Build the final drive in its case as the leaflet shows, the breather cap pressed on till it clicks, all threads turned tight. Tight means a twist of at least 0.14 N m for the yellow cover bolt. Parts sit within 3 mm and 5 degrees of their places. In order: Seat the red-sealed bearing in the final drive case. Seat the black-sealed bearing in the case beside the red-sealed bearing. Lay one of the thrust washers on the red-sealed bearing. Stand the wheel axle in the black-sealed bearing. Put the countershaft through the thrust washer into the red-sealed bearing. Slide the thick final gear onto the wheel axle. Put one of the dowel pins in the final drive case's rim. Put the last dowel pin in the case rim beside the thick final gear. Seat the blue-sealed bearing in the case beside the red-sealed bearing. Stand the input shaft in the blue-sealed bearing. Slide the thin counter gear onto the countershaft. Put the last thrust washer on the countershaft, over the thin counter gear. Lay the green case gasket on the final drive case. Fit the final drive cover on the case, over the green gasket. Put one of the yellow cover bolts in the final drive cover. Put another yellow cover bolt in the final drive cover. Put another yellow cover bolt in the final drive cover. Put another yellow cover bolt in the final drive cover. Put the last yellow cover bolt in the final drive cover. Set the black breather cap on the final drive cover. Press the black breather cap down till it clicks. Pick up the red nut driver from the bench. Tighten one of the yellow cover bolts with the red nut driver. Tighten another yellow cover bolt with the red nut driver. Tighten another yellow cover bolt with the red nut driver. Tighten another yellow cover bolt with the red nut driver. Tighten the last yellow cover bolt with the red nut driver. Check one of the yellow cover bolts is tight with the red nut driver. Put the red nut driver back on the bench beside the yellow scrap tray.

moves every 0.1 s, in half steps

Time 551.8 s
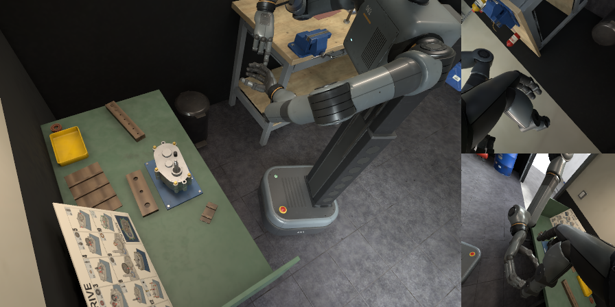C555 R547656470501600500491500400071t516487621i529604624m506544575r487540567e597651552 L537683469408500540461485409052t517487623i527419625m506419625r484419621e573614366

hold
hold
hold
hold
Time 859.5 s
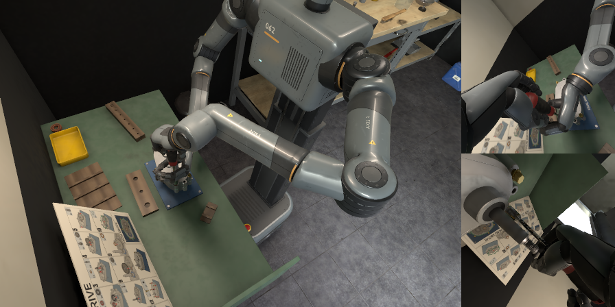C555 R466691357413501451549515414003t516537623i524556625m506557624r487557621e495670487 L477670364501600500579500438043t517483623i526424624m506423624r487460567e574608308

Rt500495500i501506500m500505500r500505500 L500494500t500503500i500496500m500497500e498488500
Rt500496500i500504500m500503500r500503500 L500488500
Rt500491500i501509500m500508500r499508500 L500478500t500503500
Rt500497500i500503500m500502500r500503500 L502470500
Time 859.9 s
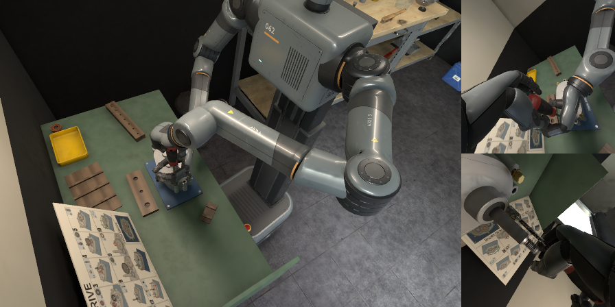C555 R466691357413501451549515414015t516531623i525563625m506563624r486563621e495670487 L477666364501600500579500438049t517486623i527420624m506420624r487460567e574606308

R500498502t500493500i501507500m500507500r499507500 L500460500
R500494502498500500500t500491500i501508500m500509500r499509500 L500452500
R500488502496500498500 L500452500
R500482502496500498500 L500454502
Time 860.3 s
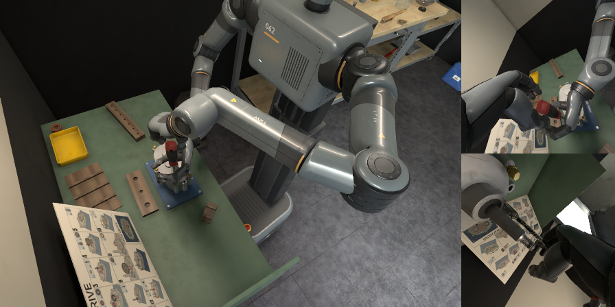C555 R466689357413501450549513414032t516522623i526571625m506571624r485572621e495670488 L477656364500600500579500438050t517486623i527420624m506420624r487460567e575602308

R500478502496500498500 L500462502
R500474502494500498500 L500470500
R500472504492500495500 L500480500
R500470504492500495500 L500488500
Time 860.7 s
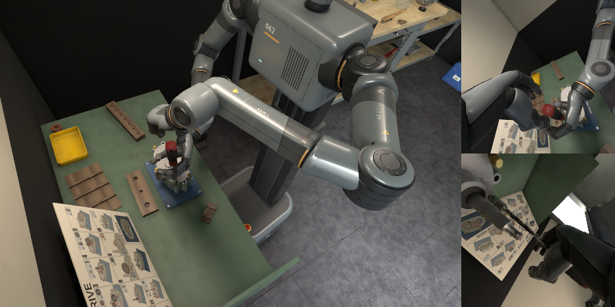C555 R466684358413501450550507413034t516521623i526572625m506572624r485572621e495669489 L477651364501600500579500438050t517486623i527420624m506420624r487460567e575599308

R500470504492500497500 L500494500
R500472504492500497500
R498476502494500498500
R498480502496500498500
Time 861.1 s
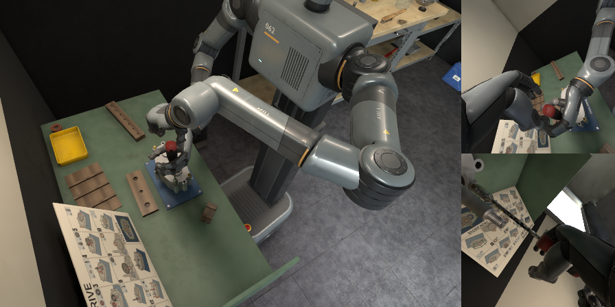C555 R466678358413500450550502413034t516521623i526572625m506572624r485572621e495669490 L477650364501600500579500438050t517486623i527420624m506420624r487460567e575599308

R500486502496500498500
R500492502
R500494500
hold
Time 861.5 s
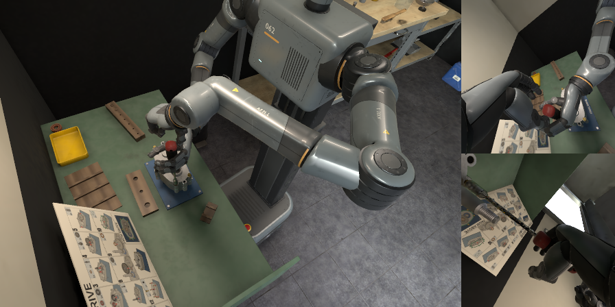C555 R466676358413500450550501413034t516521623i526572625m506572624r485572621e495669491 L477650364501600500579499438050t517486623i527420624m506420624r487460567e575599308

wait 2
Rt505502501i500504500
Rt529516498i502522499m500513503r500505501
Rt549536486i505546492m500536503r498525501
Rt548555469i506556481m500566487r496546495
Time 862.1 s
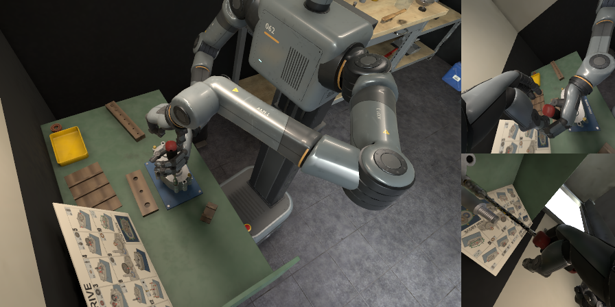C555 R466676358413500450550501413039t544534622i528593624m506586628r485580622e495669491 L477650364501600500579499438050t517486623i527420624m506420624r487460567e575599308

Rt522562457i505546476m500563477r494558481
Rt495551463i503524483m500543476r496542480
Rt480536476i501509491r498524483
Rt483522489i500499500r499505496
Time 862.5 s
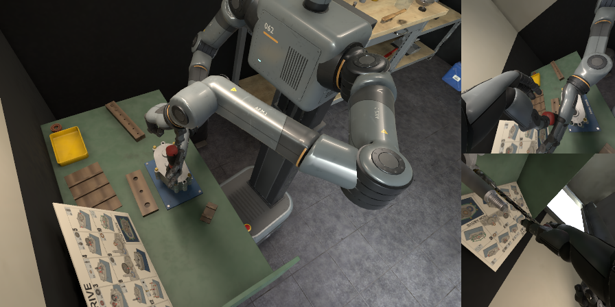C555 R462676359413496451549505413050t585578583i533638601m506650604r479639602e494668491 L476651364501600500578499438050t517486623i527420624m506420624r487460567e575599308

Rt482519494i498483510m500491507r500496504
Rt484516498i496465511m500468516r502478513 L512498495
R527504494t485514498i495453506m500450511r504457512
R522506496495500482500t486514498i497463497m500450500r504452502
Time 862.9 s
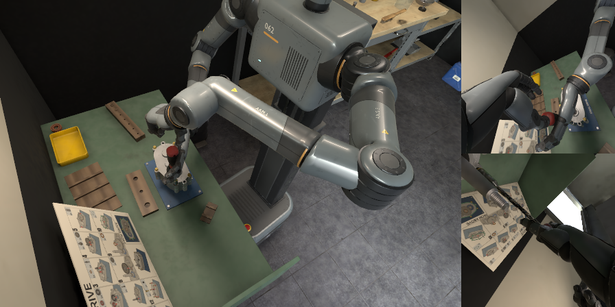C555 R463675359414494450550507414020t585577584i529606611m506622617r481621611e493668491 L477651364501600500579499438050t517486623i527420624m506420624r487460567e575599308

Rt487513497i498478496m500467496r504460495 L502498500
R516504501t484516494i499489497m500484497r502478493 L502498502
R516504499t482518493i499490497m500487496r501486496
Rt480520492i499492496m500489496r501489497
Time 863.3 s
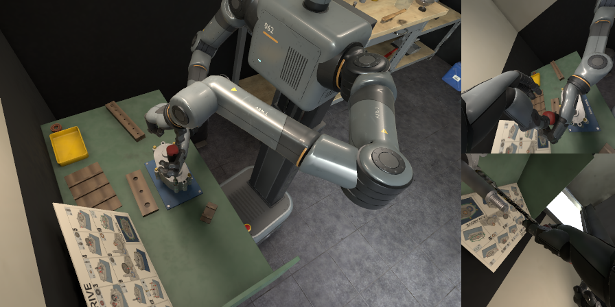C555 R463676359414495450550506414000t581580586i527583606m506588612r484582605e493667491 L477650364501600500579499438050t517486623i527420624m506420624r487460567e575599308

Rt479520492i499494497m500491496r501490498
Rt479520491i500496498
Rt474522491m500498499
Rt471523491i500499500m500500501r500497500
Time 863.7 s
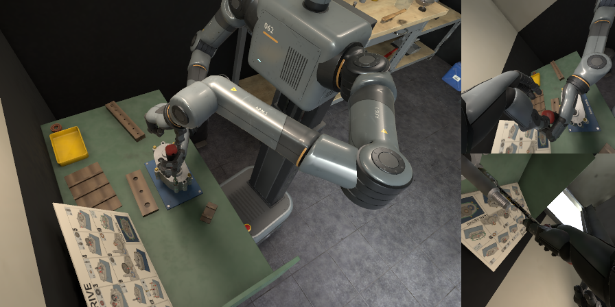C555 R463675359414494450550507414000t582581584i527578602m506580608r484576603e493667491 L476650364501600500579499438050t517486623i527420624m506420624r487460567e575599308

Rt469523491i500500501m500501501r500498501
Rm500502502
Rt467523491i500500502m500502501r500499502
Rt465524491m500502501r500499502 L506502496t500504500i500496500m500496500
Rt464524491m500502501r500500501 L506508494
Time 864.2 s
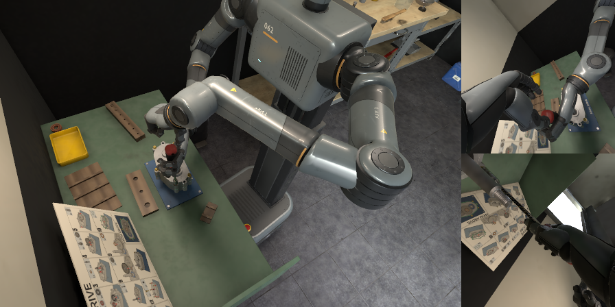C555 R463675359414494449550508414000t580583583i527581604m506584610r484577606e493667491 L476651364501600500579499438053t517488624i527418624m506418624r487460567e575599308

Rt463523491i500499501r500499501 L509514493
Rt461524491r500499500 L509520493
Rt460524491m500500501 L509524491t500501500
Ri500497500 L509524491500502502500
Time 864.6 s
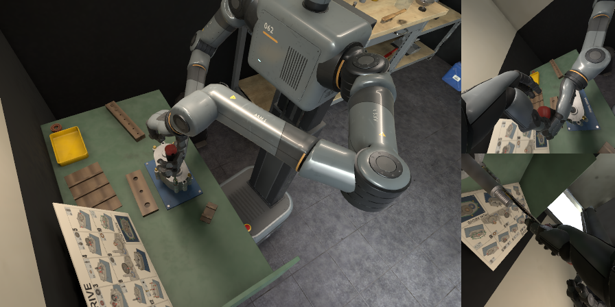C555 R463675359414494449550508414000t580583583i527582605m506586611r484579606e493667491 L477656363501600500578499438057t517490624i527416624m506416624r487460567e575601308

L511520493e506500498
Rm500499500 L508514495e504500498
Ri500496500m500498500r500498500 L506506496
L506504496
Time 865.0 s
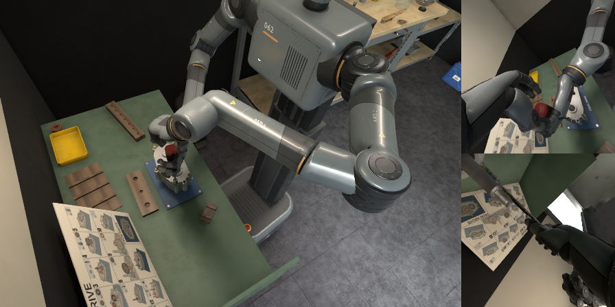C555 R463675359414494449550508414000t580583583i527582605m506586611r484579606e493667491 L477659362500600500578500437058t517490624i527416624m506416624r487460567e576602308

hold
Rm500498499
hold
Rt462523491i500496500
hold
L508496497
L510496495
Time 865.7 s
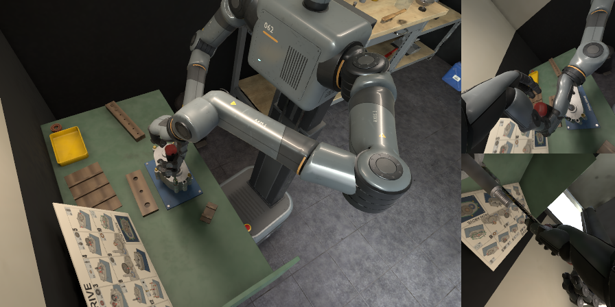C555 R463675359414494449550508414000t579583583i527581604m506584610r484579606e493667491 L478659362500600500578500438058t517490624i527416624m506416624r487460567e576602307

hold
Ri500496501
hold
Rt463523491
Rt489509498i500500501m500501500r500500499
Rt498494508i500504509m500502503r500501501
Rt495463527i501514517m500508508r500505506
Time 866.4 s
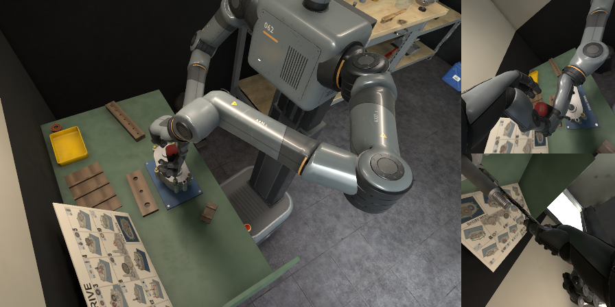C555 R464676359414495449551507414000t580579587i527583608m506586611r484580605e493667491 L478659362500600500578500438058t517490624i527416624m506416624r487460567e577602307

Rt472435537i502521516m500514511r499515513 L506498498
Rt444419530i502519509m500515510r498523513
R498500502t443437514m500514506r499519509 L498500502
R496500504498502496500t465464500
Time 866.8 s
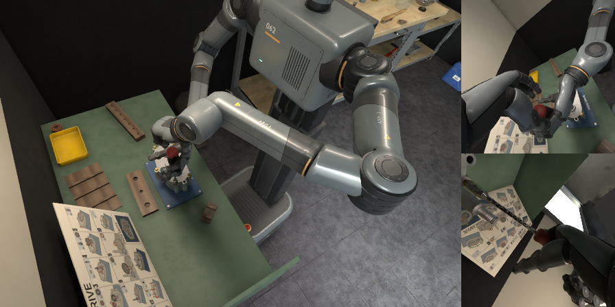C555 R466676358414500450550501414087t535501625i529607623m506603624r482603620e495668491 L479658361500600500578500438058t517490624i527416624m506416624r487460567e577602307

Rt487485496r500503501
Rt493495498r500502500
Rr500502500
hold
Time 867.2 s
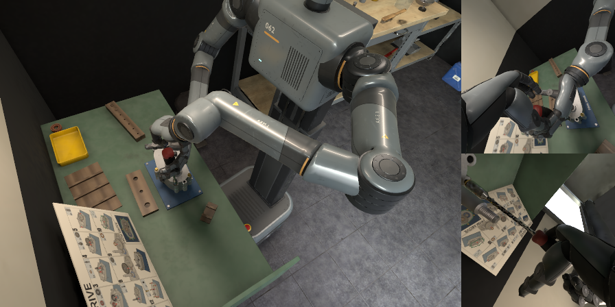C555 R466676359413500450550501413096t518487622i529605624m506607624r482606621e495668491 L479659362500600500578500438058t517490624i527416624m506416624r487460567e577602307

hold
R500502500 L500500500
hold
hold
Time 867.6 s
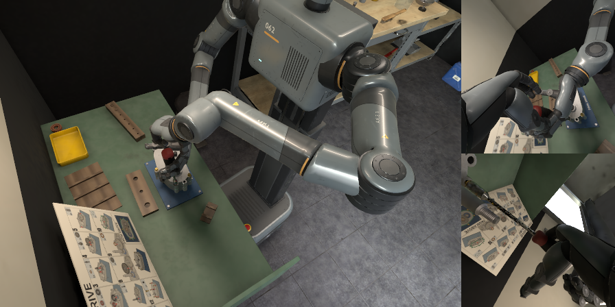C555 R466676359413500450550501413096t517487622i529605624m506607624r482607621e495668491 L479659362500600500578500437058t517490624i527416624m506416624r487460567e577602307

hold
hold
hold
hold
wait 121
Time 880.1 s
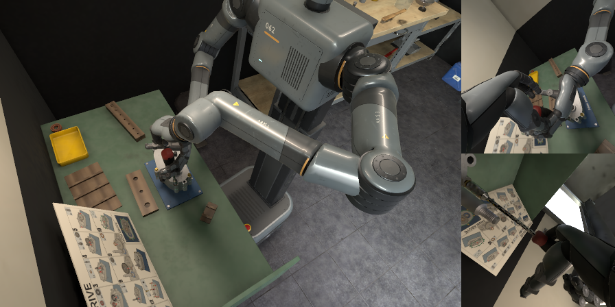C555 R466676359413500450550501413096t517487622i529605624m506607624r482607621e495668491 L479659362500600500578500438058t517490624i527416624m506416624r487460567e577602307

R502498496 L500496500
R504498494 L500492500
R508500495 L500482500
R512500495 L502474500
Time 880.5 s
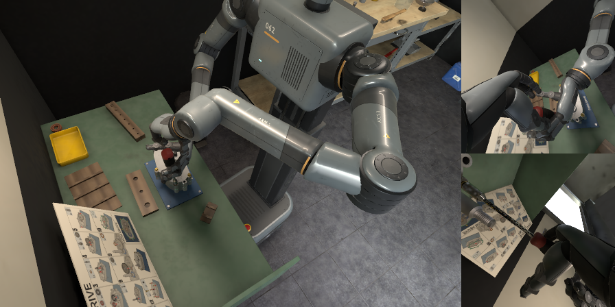C555 R467676358413500450550501413096t517487622i529605624m506607624r482607621e496669490 L479656362500600500578500437058t517490624i527416624m506416624r487460567e577601307

R520500500 L502466500
R526500506 L500462500
R533500511 L500460500
R537498515 L500464500
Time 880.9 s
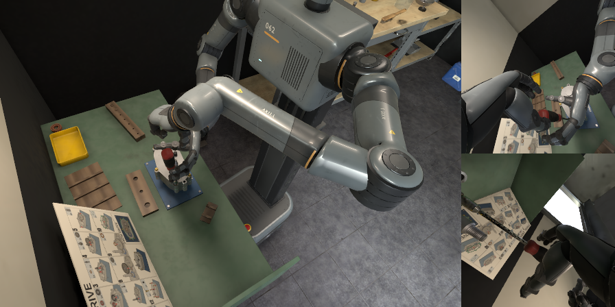C555 R473676359413500450550501413096t517487622i529605624m506607624r482607621e498670491 L479648362500600500578500437058t517490624i527416624m506416624r487460567e577598307

R539500519 L500472500
R539498521 L500480500
R537500521 L500486500
R533500519 L500492500
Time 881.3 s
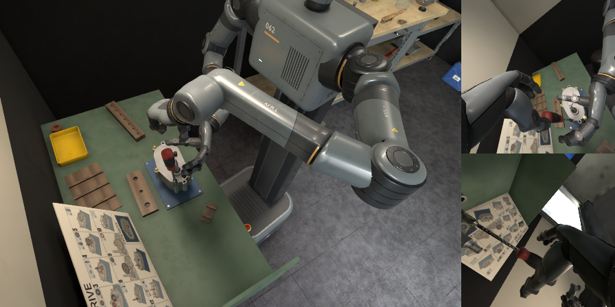C555 R481676363413500450550501413096t517487622i529605624m506607624r482607621e503670495 L479644362500600500578500438058t517490624i527416624m506416624r487460567e578596308

R525500514
R517500511
R512500507
R508500503
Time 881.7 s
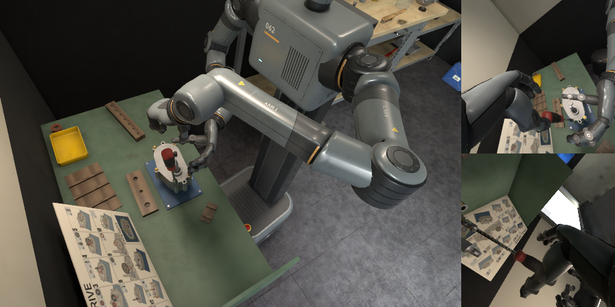C555 R485676366413500450550501413096t517487622i529605624m506607624r482607621e505669497 L479644362500600500578500438058t517490624i527416624m506416624r487460567e578596308

hold
R502500500
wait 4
L498500502
L496500504
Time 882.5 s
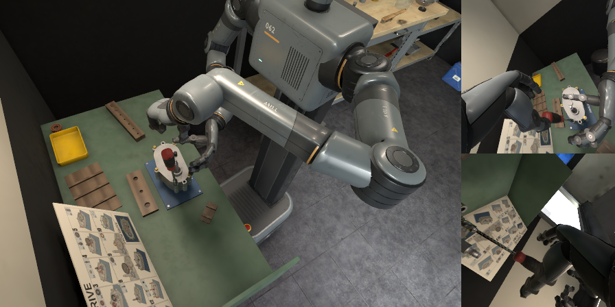C555 R485676366413500450550501413096t517487622i529605624m506607624r482607621e505670497 L479644362500600500578500437058t517490624i527416624m506416624r487460567e577596308

L496502502
hold
L500500500
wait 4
Rt507504502i500504498m500501500
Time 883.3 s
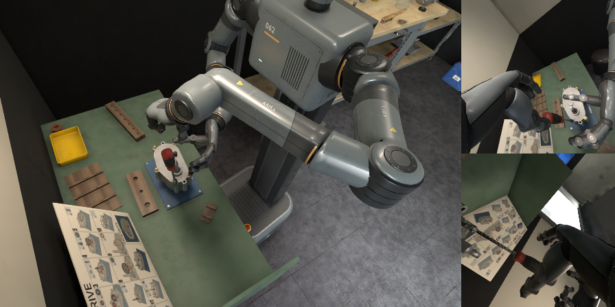C555 R485676366413500450550501413096t517487622i529605624m506607624r482607621e505670497 L478644362500600500578500437058t517490624i527416624m506416624r487460567e577596308

Rt535524502i501512495m500510499r500504499
Rt557555489i503528483m500521495r499512495
Rt553581469i504535475m500533487r497528485
Rt516590454i503527478m500531483r497531480
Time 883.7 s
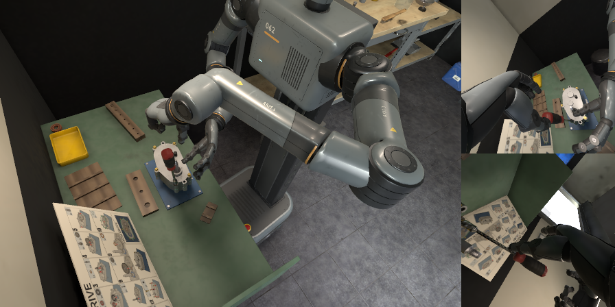C555 R485676366413500450550501413067t581550606i532633607m506634617r480627612e505670497 L478644362500600500578500437058t517490624i527416624m506416624r487460567e577596308

Rt488567462m500524484
Rt479536479i501504495m500510492r499508493
Rt487512494i500501499m500502498
Rt496503499i498482510m500487508r501495504
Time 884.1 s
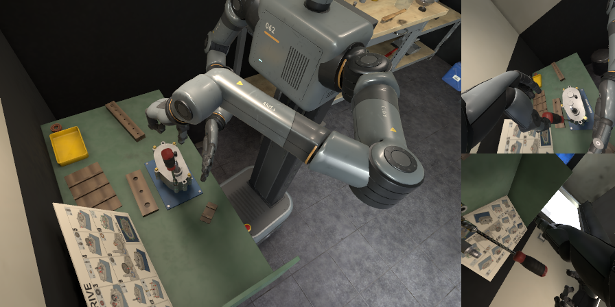C555 R485676366413500450550501413027t563600576i533639602m506649606r479641601e505670497 L478644362500600500578500437058t517490624i527416624m506416624r487460567e577596308

Rt502498502i496459511m500465514r502477512
Rt503496503i495448503m500447508r504455511
Rt504495503i497461493m500454499r505451503
Rt502497502m500469492r503463494
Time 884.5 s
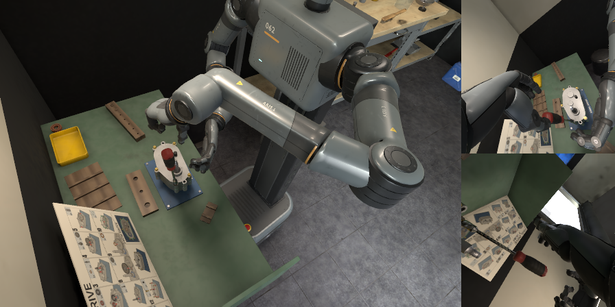C555 R485676366413500450550501413000t566597579i527584607m506593615r483592612e505670497 L478644362500600500578500437058t517490624i527416624m506416624r487460567e577596308

Rm500487494
Ri500498499
Rr500497498
Rr500498498
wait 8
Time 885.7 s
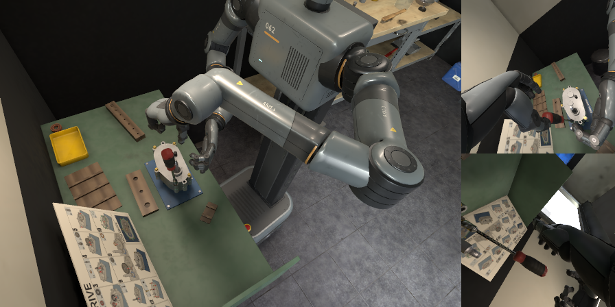C555 R485676366413500450550501413000t567595579i527581605m506585611r484579605e505670497 L478644362500600500578500437058t517490624i527416624m506416624r487460567e577596308

R500500502500500498500 L502500498
R501502512499500492500 L509498493
R502506522499498484500e496488522 L517498483e522492496
R500510526500498478500e496486528 L526498474e535490495
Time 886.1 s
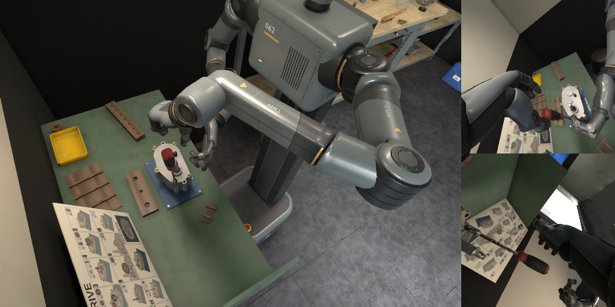C555 R485678369414508449550496414000t567595579i527581605m506585611r484579605e505668500 L481644359500600500578500437058t517490624i527416624m506416624r487460567e579596307

R498512526500498474500e502486528 L533498466
R496516526500500470500e504484528 L537496465
R496518526498500468500 L537498463
R492518527499500466500 L537502463
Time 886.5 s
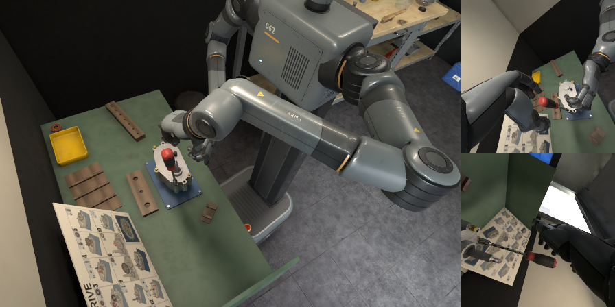C555 R484682375418527449548484414000t567595579i527581605m506585611r484579605e505665506 L489643352500600500578500437058t517490624i527416624m506416624r487460567e589594306

R492518529499498462500 L535504463
R492518529499500460500 L531510462
R492518529499500460500 L529518464
R490516527499500458500 L527526466
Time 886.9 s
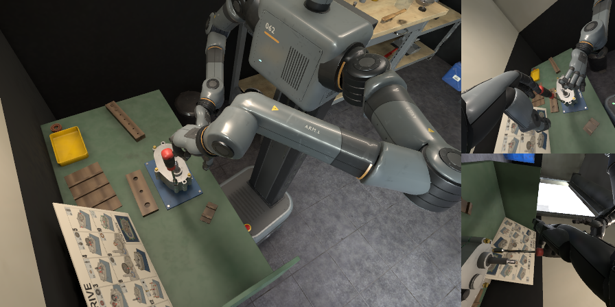C555 R483686381431550448542470415000t567595579i527581605m506585611r484579605e505660513 L496646344500600500578500437058t517490624i527416624m506416624r487460567e599594306

R490514525499500454500 L523530466
R490514523498500452500 L519534465500498500500
R486512521498500452500 L519536467
R487508517498500452500 L520536469
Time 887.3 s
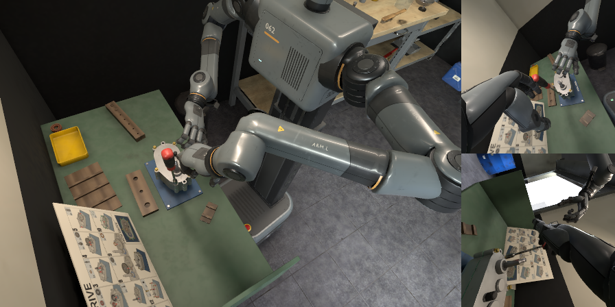C555 R481690385450569447530457415000t567595579i527581605m506585611r484579605e502653518 L500653337500600500579500438058t517490624i527416624m506416624r487460567e604596307

R487504515498500450500 L518536469
R487502511500502448500 L519536467
R485498507500502448500 L518534469
R486494503498502448500 L514526475e510496503
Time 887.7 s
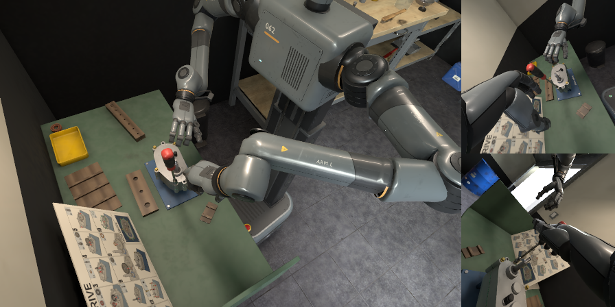C555 R479690388484583447508448415000t567595579i527581605m506585611r484579605e493645519 L504661330500600500579500438058t517490624i527416624m506416624r487460567e608597308

R484492501498502448500 L511520483
R484488497500502448500 L507510492
R483486493500502446500 L502504498
R481484487498502446500
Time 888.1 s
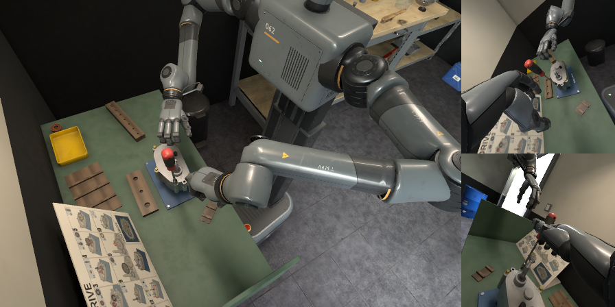C555 R477688387518582446484449416000t567595579i527581605m506585611r484579605e483637517 L505663328500600500579500438058t517490624i527416624m506416624r487460567e609597308

R481480483498502448500
R482476479500504450500 L500500500502500500500
R480474476502504450500
R482474473500502450500
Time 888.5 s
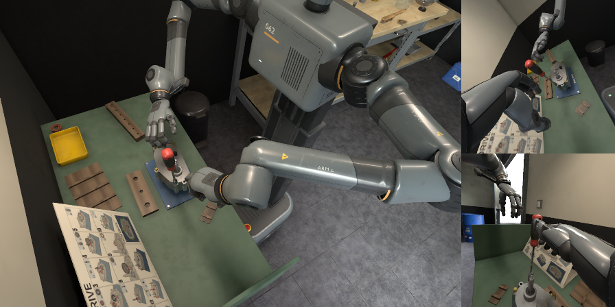C555 R474682382547570446464459416000t567595579i527581605m506585611r484579605e473630511 L505663328500600501579501438058t517490624i527416624m506416624r487460567e609597308

R480474470500504452500
R480474468502504452500
R480472468501502454500e473492464
R482472467501502456500
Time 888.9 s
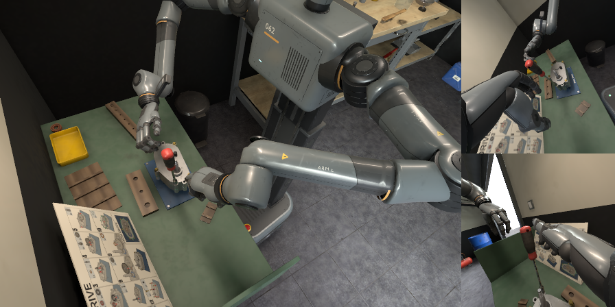C555 R470675375567549445450475417000t567595579i527581605m506585611r484579605e466627503 L505663328500600501579501438058t517490624i527416624m506416624r487460567e609597308

R485476465501504458500
R485476465501504460500
R485476465501502462500
R487478465501502464500
